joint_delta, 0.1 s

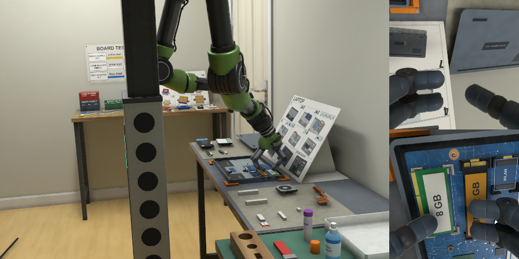R joints -57 10 58 -36 -54 -105, 352 122 819, -10 0 -100, -100 0 10, 28, tips 0 -24 130, 12 21 131, -12 21 130. L joints 11 -26 108 -63 -56 -65, 390 390 970, 50 27 -82, -7 96 27, 18, tips 0 19 129, 12 -17 131, -12 -17 130. Torso joints 830. Base. Camera -182 -1409 1327, 16 97 -20, 98 -17 -4

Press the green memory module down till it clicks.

R499493515497489496499t500500501i500500500m500500501 L500500500500500500499t500500500i500499500m500500500 B500500500
